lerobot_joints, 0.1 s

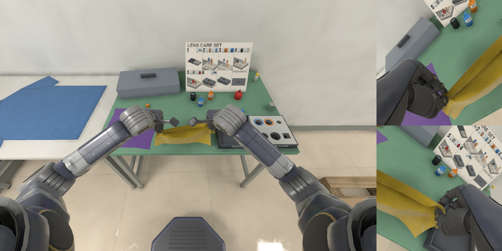R joints 35 43 -71 109 16 -89 45, 499 -98 985, 5 -1 -100, 100 5 5, 0, tips 21 57 115, 20 70 124, 5 41 122, -13 51 122, -28 53 109. L joints 45 52 -81 110 24 -84 50, 498 124 984, 5 0 -100, -100 5 -5, 0, tips 17 -34 123, 21 -48 125, 3 -43 124, -13 -47 122, -27 -49 109. Torso joints 644. Base. Head 0 52. Camera 109 0 1499, 62 0 -79, 0 -100 0
{"right_j1.pos": 35.0, "right_j2.pos": 43.4, "right_j3.pos": -71.4, "right_j4.pos": 108.7, "right_j5.pos": 15.7, "right_j6.pos": -89.4, "right_j7.pos": 44.7, "right_grip.pos": 0, "right_thumb_x.pos": 20.8, "right_thumb_y.pos": 57.2, "right_thumb_z.pos": 115.1, "right_index_x.pos": 20.3, "right_index_y.pos": 69.6, "right_index_z.pos": 124.1, "right_middle_x.pos": 4.7, "right_middle_y.pos": 40.9, "right_middle_z.pos": 122.2, "right_ring_x.pos": -12.7, "right_ring_y.pos": 50.9, "right_ring_z.pos": 121.9, "right_little_x.pos": -28.0, "right_little_y.pos": 52.7, "right_little_z.pos": 109.5, "left_j1.pos": 44.8, "left_j2.pos": 52.1, "left_j3.pos": -81.5, "left_j4.pos": 110.5, "left_j5.pos": 24.1, "left_j6.pos": -83.6, "left_j7.pos": 50.3, "left_grip.pos": 0, "left_thumb_x.pos": 16.5, "left_thumb_y.pos": -33.9, "left_thumb_z.pos": 122.7, "left_index_x.pos": 21.0, "left_index_y.pos": -47.5, "left_index_z.pos": 124.6, "left_middle_x.pos": 3.3, "left_middle_y.pos": -43.2, "left_middle_z.pos": 123.6, "left_ring_x.pos": -12.7, "left_ring_y.pos": -47.0, "left_ring_z.pos": 121.7, "left_little_x.pos": -27.2, "left_little_y.pos": -49.1, "left_little_z.pos": 109.3, "t1.pos": 644.1, "forward.pos": 0.0, "left.pos": 0.0, "turn_left.pos": 0.0, "pan.pos": 0.0, "tilt.pos": 51.6}

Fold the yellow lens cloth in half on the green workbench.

{"right_j1.pos": 37.4, "right_j2.pos": 41.8, "right_j3.pos": -74.1, "right_j4.pos": 111.6, "right_j5.pos": 14.5, "right_j6.pos": -89.7, "right_j7.pos": 45.6, "right_grip.pos": 0, "right_thumb_x.pos": 18.9, "right_thumb_y.pos": 64.0, "right_thumb_z.pos": 111.1, "right_index_x.pos": 20.1, "right_index_y.pos": 62.8, "right_index_z.pos": 122.3, "right_middle_x.pos": 5.1, "right_middle_y.pos": 37.2, "right_middle_z.pos": 120.0, "right_ring_x.pos": -12.7, "right_ring_y.pos": 50.8, "right_ring_z.pos": 121.9, "right_little_x.pos": -27.9, "right_little_y.pos": 52.6, "right_little_z.pos": 109.5, "left_j1.pos": 46.4, "left_j2.pos": 50.8, "left_j3.pos": -83.1, "left_j4.pos": 113.1, "left_j5.pos": 22.9, "left_j6.pos": -84.7, "left_j7.pos": 50.9, "left_grip.pos": 0, "left_thumb_x.pos": 19.2, "left_thumb_y.pos": -61.3, "left_thumb_z.pos": 110.6, "left_index_x.pos": 18.6, "left_index_y.pos": -28.9, "left_index_z.pos": 114.7, "left_middle_x.pos": 4.9, "left_middle_y.pos": -38.2, "left_middle_z.pos": 119.8, "left_ring_x.pos": -12.7, "left_ring_y.pos": -47.0, "left_ring_z.pos": 121.7, "left_little_x.pos": -27.1, "left_little_y.pos": -49.1, "left_little_z.pos": 109.3, "t1.pos": 643.6, "forward.pos": -0.1, "left.pos": 0.0, "turn_left.pos": 0.0, "pan.pos": 0.1, "tilt.pos": 51.5}
